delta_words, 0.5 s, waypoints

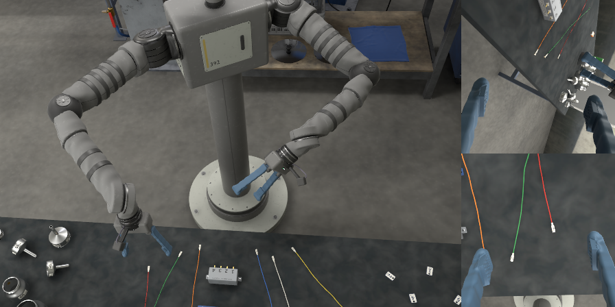R -362 1325 612, 8 98 -17, -99 9 5, 124. L -46 1295 786, -73 55 -41, -45 -84 -32, 124. Camera 1442, -6 81 59, 100 8 0

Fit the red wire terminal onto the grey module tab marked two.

R left 25 up 8 away 4 tipaway 1 ccw 4 tipleft 5
